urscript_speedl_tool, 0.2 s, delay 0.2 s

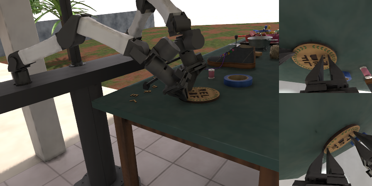R 134 318 784, 71 70 1, 51 -53 68, 9. L 169 313 878, 35 94 -5, 7 2 100, 15. Camera 335, -3 34 94, 99 10 0

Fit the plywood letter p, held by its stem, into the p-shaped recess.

speedl(in_tool([0.000, 0.000, 0.000, 0.00, 0.00, 0.00]), a=5) # right
rq_move(227) # right
speedl(in_tool([-0.002, 0.012, -0.014, -0.10, 0.04, 0.05]), a=5) # left
rq_move(255) # left
